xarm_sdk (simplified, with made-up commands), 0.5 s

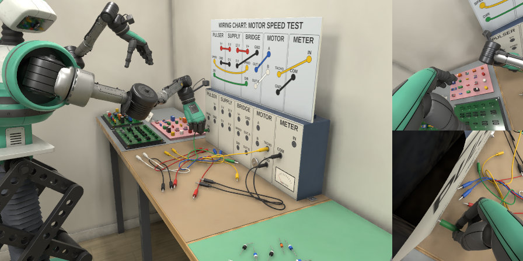R 661 -206 62, 32 25 -91, -26 -90 -34, 0, tips 12 46 123, 16 55 126, 6 44 67, -10 41 59, -21 40 53. L 486 -38 355, 1 0 -100, -100 0 -1, 96, tips 15 12 123, 21 -106 124, 4 -106 125, -13 -107 122, -28 -104 102. Base. Camera -320 -1164 510, 67 67 -31, 70 -71 -1
right.set_servo_cartesian([660.6, -205.6, 61.9, -159.6, -12.8, -20.8])
right.set_gripper_position(0)
right.move_thumb(12.1, 45.6, 122.9)
right.move_index(16.0, 55.5, 125.9)
right.move_middle(6.1, 44.0, 67.0)
right.move_ring(-9.9, 40.7, 59.0)
right.move_little(-21.3, 40.0, 53.4)
left.set_servo_cartesian([485.9, -38.1, 354.6, -179.7, -0.2, -90.0])
left.set_gripper_position(850)
left.move_thumb(15.1, 12.0, 123.1)
left.move_index(21.1, -105.7, 124.2)
left.move_middle(4.0, -106.2, 125.3)
left.move_ring(-12.5, -106.9, 121.6)
left.move_little(-28.1, -104.4, 102.2)
base.move(0.0, 0.0, 0.0)

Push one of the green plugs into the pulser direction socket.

right.set_servo_cartesian([674.9, -208.9, 67.5, -159.4, -13.7, -20.7])
right.move_thumb(17.8, 69.7, 111.4)
right.move_index(22.0, 26.3, 110.9)
right.move_middle(6.2, 44.6, 62.9)
right.move_ring(-9.9, 41.7, 56.3)
right.move_little(-21.4, 41.4, 51.3)
left.set_servo_cartesian([488.6, -39.0, 353.2, -179.9, -0.2, -90.0])
